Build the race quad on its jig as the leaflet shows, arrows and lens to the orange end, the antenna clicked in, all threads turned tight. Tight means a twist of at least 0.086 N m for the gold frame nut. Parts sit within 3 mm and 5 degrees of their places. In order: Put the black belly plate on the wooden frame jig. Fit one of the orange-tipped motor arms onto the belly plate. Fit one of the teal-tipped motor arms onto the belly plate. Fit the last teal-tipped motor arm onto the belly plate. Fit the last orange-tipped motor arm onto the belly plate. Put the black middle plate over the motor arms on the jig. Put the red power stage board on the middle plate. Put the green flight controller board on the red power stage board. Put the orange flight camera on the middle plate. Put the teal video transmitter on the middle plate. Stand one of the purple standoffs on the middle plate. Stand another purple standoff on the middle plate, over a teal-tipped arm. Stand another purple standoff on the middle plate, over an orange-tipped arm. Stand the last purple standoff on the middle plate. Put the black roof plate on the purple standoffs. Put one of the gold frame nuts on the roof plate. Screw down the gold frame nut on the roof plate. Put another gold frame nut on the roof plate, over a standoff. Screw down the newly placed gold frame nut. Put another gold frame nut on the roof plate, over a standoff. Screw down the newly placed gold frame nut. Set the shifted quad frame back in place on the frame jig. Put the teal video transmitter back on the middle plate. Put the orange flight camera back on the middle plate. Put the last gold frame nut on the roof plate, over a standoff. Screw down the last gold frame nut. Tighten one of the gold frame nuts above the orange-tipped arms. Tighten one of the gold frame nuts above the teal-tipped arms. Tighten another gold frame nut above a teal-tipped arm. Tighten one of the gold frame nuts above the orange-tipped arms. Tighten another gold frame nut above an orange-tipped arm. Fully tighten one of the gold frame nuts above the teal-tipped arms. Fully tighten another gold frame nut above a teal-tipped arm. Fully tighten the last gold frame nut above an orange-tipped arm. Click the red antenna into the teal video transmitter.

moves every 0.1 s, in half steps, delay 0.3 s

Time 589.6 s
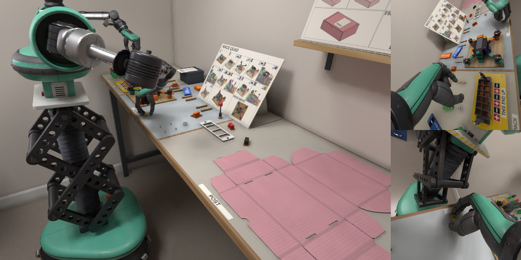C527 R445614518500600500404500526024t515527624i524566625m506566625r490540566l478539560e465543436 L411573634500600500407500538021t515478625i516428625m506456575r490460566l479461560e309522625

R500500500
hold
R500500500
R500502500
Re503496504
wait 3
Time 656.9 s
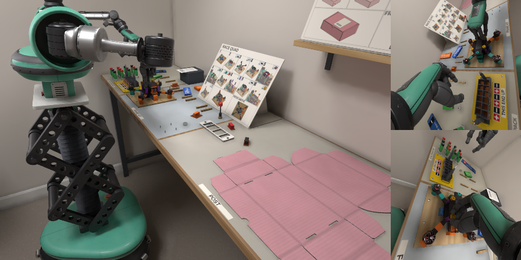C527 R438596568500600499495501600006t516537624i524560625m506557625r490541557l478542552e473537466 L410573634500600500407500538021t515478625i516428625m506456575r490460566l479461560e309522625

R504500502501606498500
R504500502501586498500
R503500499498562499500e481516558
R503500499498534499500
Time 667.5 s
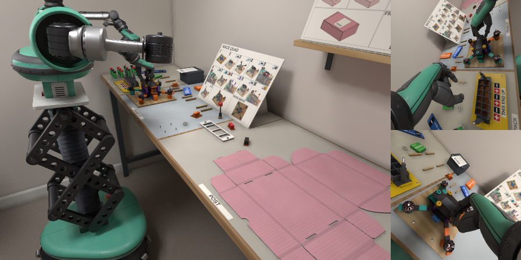C527 R437595569500600501572499569000t514541622i522553624m506557624r490541557l479541552e471538482 L410573634500600500407500538021t515478625i516428625m506456575r490460566l479461560e309522625

Rt502508497
R501506498499500502500t502503499i500501500m500498499r500500501l500500501
R501504498t501494501i501507501m500504500r500499504l501498503
Rt501487502i501511502m501508501r500498508l501498507
Rt500486503i501511502r500499505
Rt500485503i500506501
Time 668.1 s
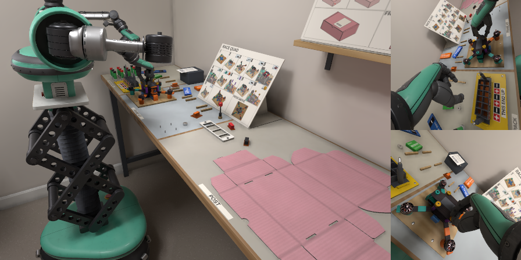C527 R437595569501600501574499568000t514542622i523554623m506557624r490542557l478541552e471538483 L410573634500600500407500538021t515478625i516428625m506456575r490460566l479461560e309522625

R498502499i500502500r500500502l500500502
Rt500499500
Rr500500502
Rt500502500
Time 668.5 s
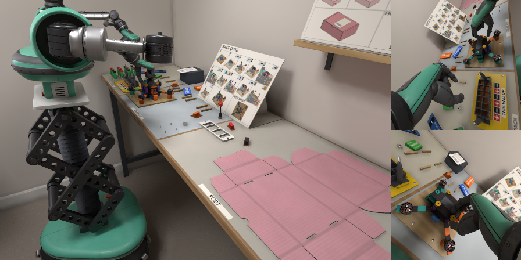C527 R437596569500600500574500568021t515528624i524565625m507565625r490540563l479539558e471538483 L411573634500600500407500538021t515478625i516428625m506456575r490460566l479461560e309522625

hold
R500500500500496500500t500501500
R500500500500480500500
R500500500500462500500
R501498498500438500500e511480449
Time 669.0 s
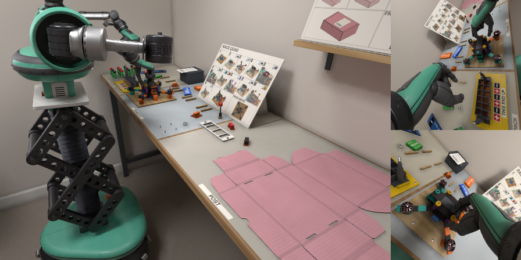C527 R437596569500600500573500568023t515528625i524565625m507565625r490540566l479539559e471538483 L411573634500600500407500538021t515478625i516428625m506456575r490460566l479461560e309522625

R501498498500418500500
R501498498500410500500
R501500498500410500500e504468462
R500500500499414502500
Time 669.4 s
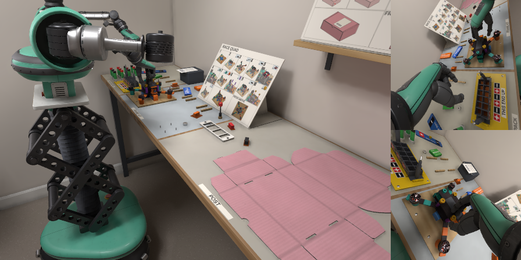C527 R437596569501600500545500589022t515528625i524566625m507565625r490540566l479539560e472536477 L411573634500600500407500538021t515478625i516428625m506456575r490460566l479461560e309522625

R501498503499420502500e501468498
R501498503502424501500
R502498501502424501500
R500500500500426500500
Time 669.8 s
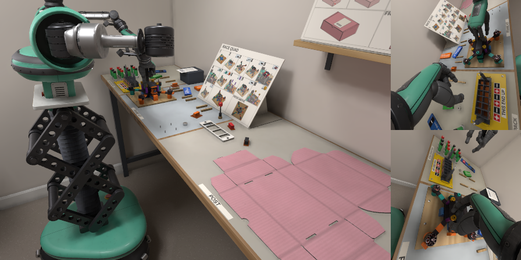C527 R437596568501600499483501598022t515528625i524566625m507565625r490540566l479539560e473530468 L411573634500600500407500538021t515478625i516428625m506456575r490460566l479461560e309522625

R500500500500438500500
R498500499501454503500
R500504500499476502500e497508514
R500508500500492500500
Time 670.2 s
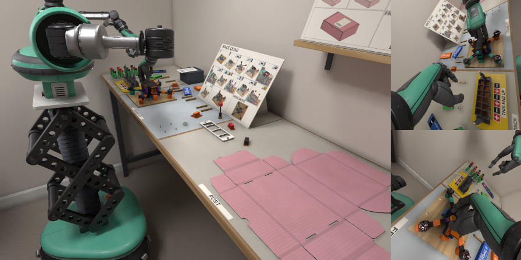C527 R437596569501600500435501576022t515528625i524566625m507565625r490540566l479539560e473532471 L411573634500600500407500538021t515478625i516428625m506456575r490460566l479461560e309522625

hold
hold
hold
R500500500
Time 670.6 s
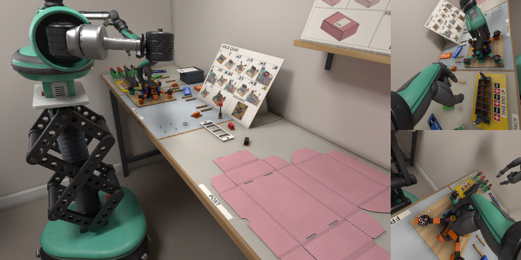C527 R437597569500600500423500564022t515528625i524566625m507565625r490540566l479539560e473534474 L411573634500600500407500538021t515478625i516428625m506456575r490460566l479461560e309522625

R500502500
hold
hold
Rm499501501
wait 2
R501498498t500506500i500496500m500496500
R503498499
R503498499t500506500i500495500m500495500
Rt500505500i500495500m500495500
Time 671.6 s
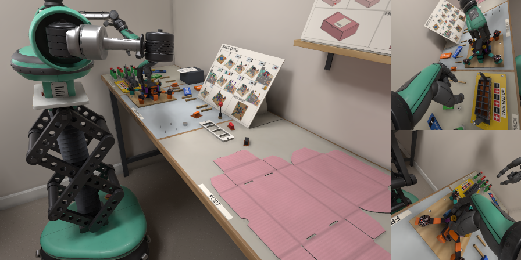C527 R437597569500600500424500564022t515528625i524566625m506564625r490540566l479539559e473535474 L411573634500600500407500538021t515478625i516428625m506456575r490460566l479461560e309522625

Rt500500499i500495500
R497498501500504500500t500505498i500499499m500499499
R497498501500518500500t501511497i499498499m500497498r500500498l500500498
R500498500500536500500t502516495i499496498m500495497r500500497
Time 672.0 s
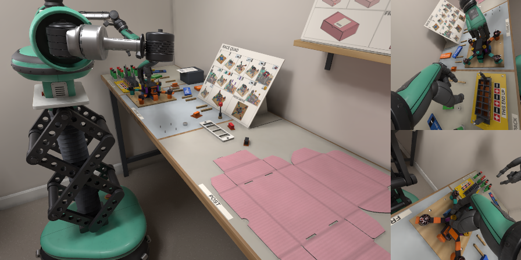C527 R438597568500600500424500565010t515534625i524560625m506559625r490540566l479539559e473535474 L411573634500600500407500538021t515478625i516428625m506456575r490460566l479461560e309522625

R500498500500556500500t501512496i499496498m500497498r500500497l501500497
R500498500501570498500i499495498m500496498r500500497
R497498501500576500500r500500497l501501498e502492479
R497500501500578500500t501512496i499494498m500495498r500500497l500500498e500532482
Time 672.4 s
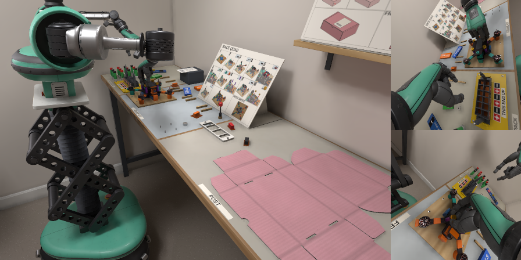C527 R438597568500600500433500574007t515536624i524559625m506558625r490540564l479539558e473533472 L411573634500600500407500538021t515478625i516428625m506456575r490460566l479461560e309522625

R499498502502572501500t501515495i498493498r500500497l500500498
R502496501502560501500i499496499m500495498r500501497l500500498
R502498501500540500500i499495498l500501498
R501498503501518498500t502514495m500493497l500501498
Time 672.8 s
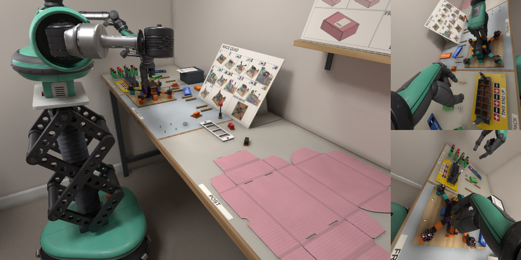C527 R437597568501600499480501598004t515538623i523557624m506557624r490540560l479540555e473532468 L410574634500600500407500538021t515478625i516428625m506456575r490460566l479461560e309522625

Rt502512496i499495498m500494498r499501499l500501498
Rt502514495i499494498m499494497r499501499
Rt502516494l500501499
Rt501508498i499497499m500497499
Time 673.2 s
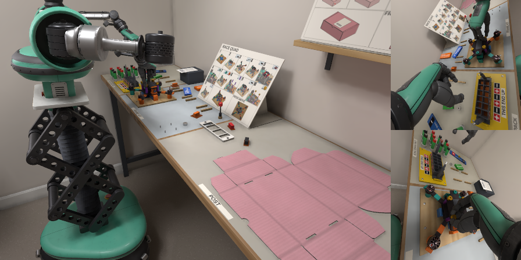C527 R437597568500600500511500599006t515537624i524558624m506557624r490541557l479541553e473535468 L411573634500600500407500538021t515478625i516428625m506456575r490460566l479461560e309522625

R500496500t499500500i499500500m501500500r501500501l500500501
Rt500499500i500501500m501501500
Rt500499500i500502500m500502500
Rt500499500i500502500m500502500
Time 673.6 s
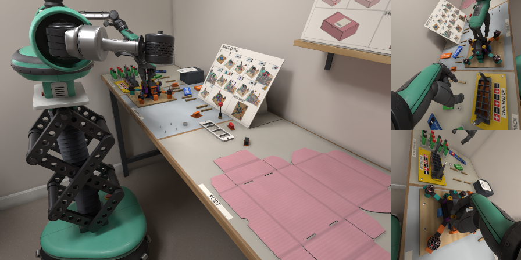C527 R437597568501600501511499599006t515536624i524558625m506557624r490542556l478542551e473535468 L411573634500600500407500538021t515478625i516428625m506456575r490460566l479461560e309522625

Rt500498500i500503500m500503500
R500500500t500494499i500505500m500505500r500499502l501498502
Rr500497503l500498503
Rt500497500m500503500r499499506l500499502
Rl500500502
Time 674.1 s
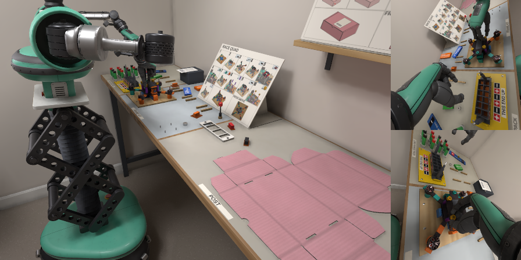C527 R437596568501600501511499599013t515533625i524561625m507560625r491542557l478541552e473535468 L411573634500600500407500538021t515478625i516428625m506456575r490460566l479461560e309522625

hold
R500500500499492502500r500500502l500500502
R500500500499474502500r500500502
R501500498498452499500r500500502l500500502
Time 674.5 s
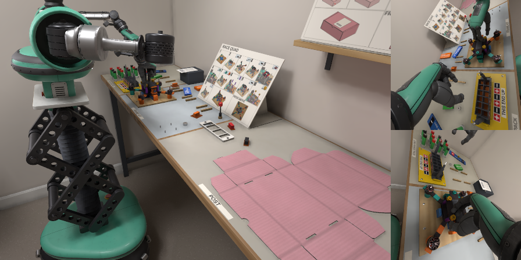C527 R437596569501600501511499599022t515528624i524565625m507565625r490540563l478540555e473535468 L411573634500600500407500538021t515478625i516428625m506456575r490460566l479461560e309522625

R501498498498434499500e502470501
R500498500500424500500l500500502
R501498503502420501500
R500498500502422501500l501500501
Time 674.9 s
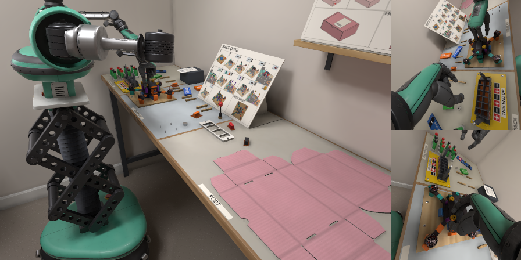C527 R437596568501600500492500600022t515528624i524565625m507565625r490540565l478540557e473534467 L411573634500600500407500538021t515478625i516428625m506456575r490460566l479461560e309522625

R500498500500436500500e497522528
R500500500500452500500
R498500499500474500500
hold
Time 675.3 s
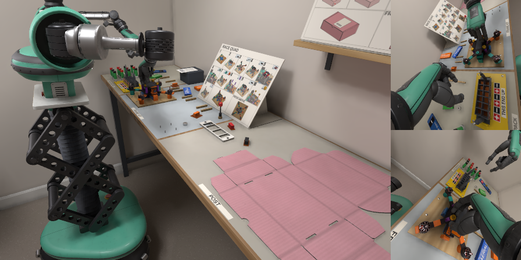C527 R437596568501600500440500580022t515529624i524565625m507565625r490540566l478539559e473534470 L411573634500600500407500538021t515478625i516428625m506456575r490460566l479461560e309522625

hold
Ri500501500
R499502502t500505500i500496500m500496500
R499504502i500491500
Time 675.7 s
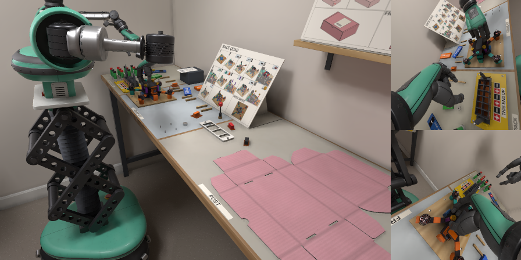C527 R437596568501600500424500565022t515529624i524565625m507565625r490540566l479540559e473536474 L411573634500600500407500538021t515478625i516428625m506456575r490460566l479461560e309522625

Rt500505500m500496500
Rt500504500i500496500m500496500
Rt500499500i500498500m500496500
R498498499500502500500t500504499i499499500m500499500r500500499
R500500500500518500500t501508497i499497499m500498498r500500497l500500498
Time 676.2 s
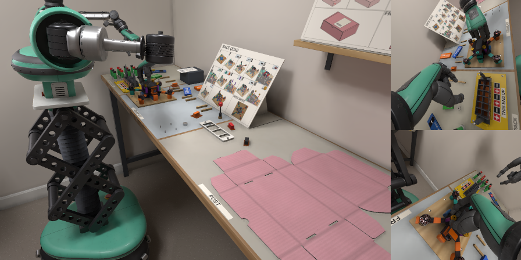C527 R437597569500600500424500565012t515533624i524558625m507561625r490540566l479540559e473536474 L411573634500600500407500538021t515478625i516428625m506456575r490460566l479461560e309522625

R501500498500536500500t501511497i499497499m499497498
R500498500500556500500i499496498r500500497l501500497e504466475
R500498500500570500500t501509497i499496499m500497499r500500497
R498498499500576500500t501509497i499496499m500496499r500500497l500500498e501486480
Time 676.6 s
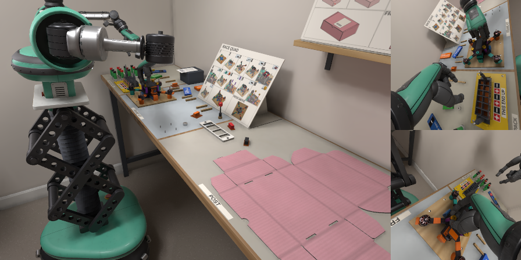C527 R437597569501600500427500569009t515534624i524557625m507559625r490540565l479540559e473536473 L411573634500600500407500538021t515478625i516428625m506456575r490460566l479461560e309522625

R496500500500578500500t501511496i499495498m500496498r500500497l500500498e500534482
R499500502502572501500t502513495i499493497m500494497r500500497l500500498
R502498501503560499500r500501497l500501498
R502498501501540498500i499494498l500501498
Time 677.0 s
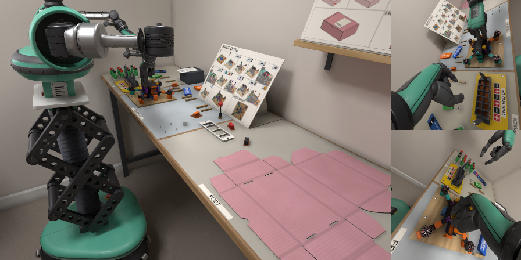C527 R437597568501600499466501594004t515538623i523556625m506558624r490540561l479540556e473530468 L411573634500600500407500538021t515478625i516428625m506456575r490460566l479461560e309522625

R499498502500518500500t503511496i498495498m500495498r500501498l500501498
Rt503509497i498496499m500496499r500501498l500501498
Rt503512496i498495498
Rt503510497r500501499l500501499
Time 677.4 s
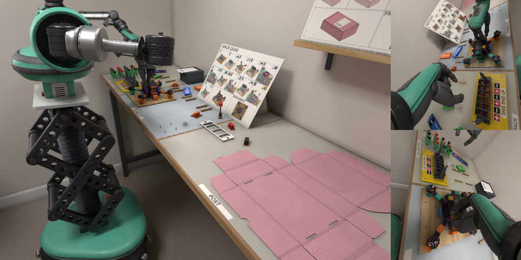C527 R437597568501600500509500600005t514537623i524556625m506558624r490541558l479540553e473537468 L411573634500600500407500538021t515478625i516428625m506456575r490460566l479461560e309522625

Rt501505499i500497499m500498499
R502498501t499500500i500499500m500500499r500500501l500499501
R500496500t500499500i500501500m500501500r500499501l500499501
Rt500499500i500502500m500502500
Rt500499499i500502500m500502500
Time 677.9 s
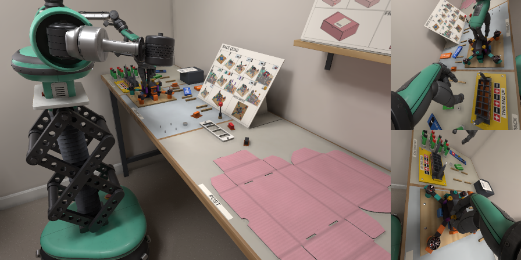C527 R437597568500600500511500599007t515536624i524557625m506558625r490542556l478542551e473537468 L411573634500600500407500538021t515478625i516428625m506456575r490460566l479461560e309522625

Rt500498500i500503500m500503500
Rt500496500i500506500m500504500r500499502l500500502
Rt501496500r499501504l500500503
Rt501497500m500503500r500499505l500499503
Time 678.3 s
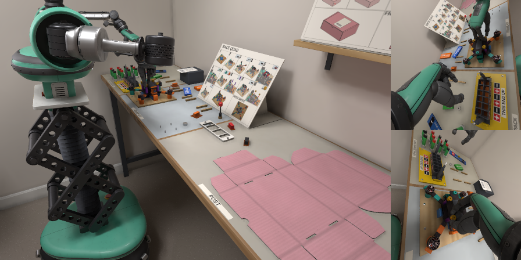C527 R437596569500600500511500599012t514533624i524560625m506561624r490541557l478541552e473537468 L411573634500600500407500538021t515478625i516428625m506456575r490460566l479461560e309522625

R500494500l501497504
R500484500r500500502l501498503
R502478505500492500500m500500501r500500502l501500504
R505478516500478500500r500500502l501500502
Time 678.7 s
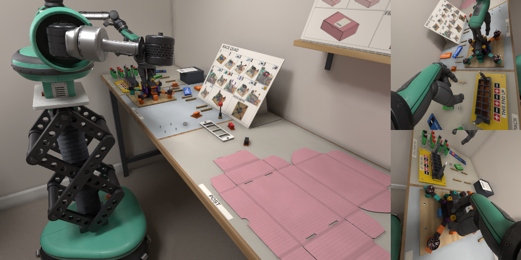C527 R437596569500600500511500599021t515529624i524565625m506565625r490540561l478540555e473537468 L411573634500600500407500538021t515478625i516428625m506456575r490460566l479461560e309522625

R510482532500458500500r500500502
R514490546498440499500r500500502l500500501
R517496554500430500500
R518498559500424500500
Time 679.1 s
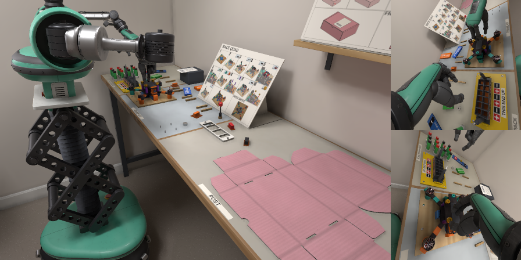C527 R438592571501600500499500600021t515529624i524565625m506565625r490540564l479539559e473534469 L411573634500600500407500538021t515478625i516428625m506456575r490460566l479461560e309522625

R517498554500428500500
R511498544502438501500
R507502533502454501500
R505508521502470501500
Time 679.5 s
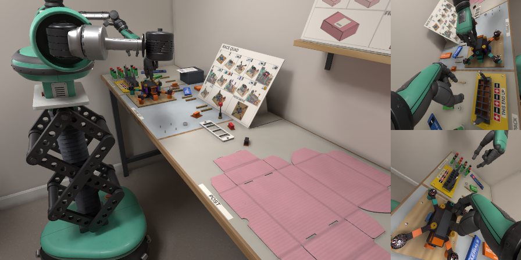C527 R442591583501600499450501587021t515529624i524565625m506565626r490540566l479539560e472535479 L411573634500600500407500538021t515478625i516428625m506456575r490460566l479461560e309522625

R503510508500484500500
hold
R501500498501500498500
hold
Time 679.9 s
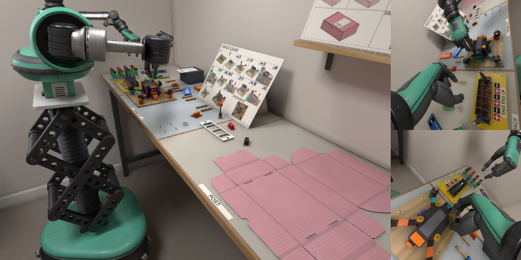C527 R443592589500600500427500568021t515529624i524565625m506565626r490540566l479539560e468540491 L411573634500600500407500538021t515478625i516428625m506456575r490460566l479461560e309522625

R500500500
R502504501
R502510501
R503514499
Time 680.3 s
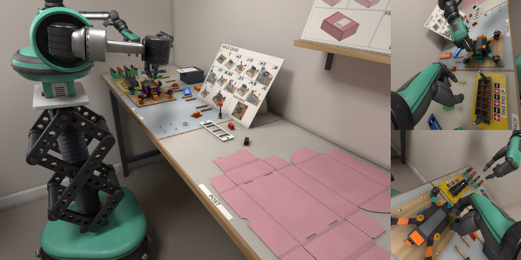C527 R443593589500600500426500567021t515529624i524565625m506565626r490540566l479539560e467540492 L411573634500600500407500538021t515478625i516428625m506456575r490460566l479461560e309522625

R501516498
R501514498
hold
hold
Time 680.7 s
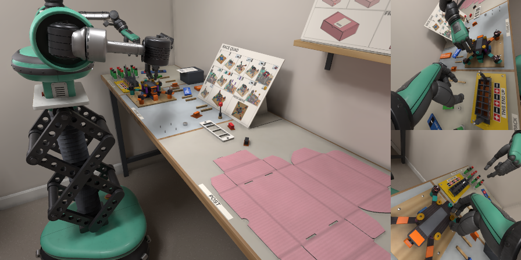C527 R444595589501600500426500567021t515529624i524565625m506565626r490540566l479539560e467541492 L411573634500600500407500538021t515478625i516428625m506456575r490460566l479461560e309522625

hold
R500500500t500504501i500495500m500494500
R500502500
Rt500504500i500495500m500494500
Rt500506500i500495500m500496500
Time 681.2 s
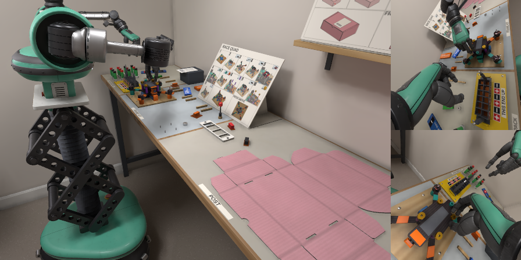C527 R444596589501600500426500567021t515529624i524565625m506565626r490540566l479539560e467542492 L411573634500600500407500538021t515478625i516428625m506456575r490460566l479461560e309522625

Rt500504499i499499500m500498499l500500499
R500500500500504500500t501509497i499497498m500496497r500501498l500500498
R501500498500518500500t501510496i499496498m499495497r500500497l501500497e507488488
R501498498500536500500
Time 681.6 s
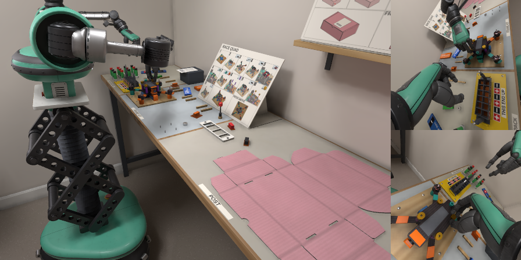C527 R444597589500600500426500567009t515534625i524559626m506559626r490540566l479539560e467543492 L411573634500600500407500538021t515478625i516428625m506456575r490460566l479461560e309522625

R500498500500558500500t501509497i499495499m500496499r500500497l501501497
R500498500502576501500r500500497
R501498498502582501500r500500497l500500498e511472474
R501500498500580500500t501511496i498493497m500494497r500500497l500500498e505492487
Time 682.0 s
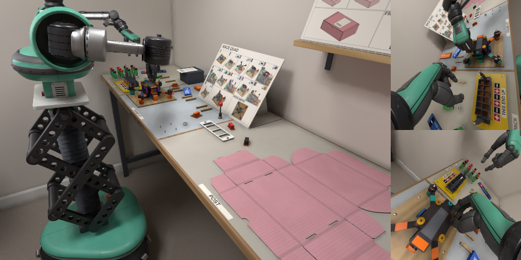C527 R444597589500600500440501580005t515537623i524559625m506557624r490540563l479539557e468541489 L411573634500600500407500538021t515478625i516428625m506456575r490460566l479461560e309522625

R500500500500570500500t502513496i498492497m499493497l500500498
R500498500502556501500t502514495i498492497r500501497l500501498
R502498501502536501500t502511496i499494498m500495497l500501498
Rt502510497i499495498m500496498
